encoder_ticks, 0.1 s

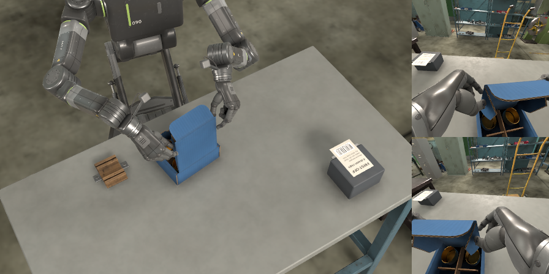R joints 82 27 -57 64 83 -61 37, 664 -83 191, -9 63 -77, 99 11 -2, 5, tips 13 34 124, 15 63 125, 7 44 70, -10 41 62, -21 40 56. L joints 59 15 -29 99 24 -91 78, 612 79 190, 29 -57 -77, -88 -48 2, 5, tips 12 -33 124, 15 -63 125, 6 -44 71, -10 -41 64, -22 -39 58. Torso joints 288. Base. Camera 1638 -290 1634, -55 18 -81, 33 95 -1
2978,2353,1403,2776,2989,1349,2466,5,13,34,124,15,63,125,7,44,70,-10,41,62,-21,40,56,2718,2219,1717,3171,2324,1011,2935,5,12,-33,124,15,-63,125,6,-44,71,-10,-41,64,-22,-39,58,288,0,0,2048

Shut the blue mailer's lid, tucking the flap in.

2973,2350,1412,2761,2998,1362,2434,8,15,30,124,15,63,125,7,44,72,-10,41,64,-21,40,58,2708,2220,1706,3188,2290,1011,2956,10,15,-29,124,15,-65,125,6,-44,73,-10,-41,65,-21,-40,58,288,0,0,2048
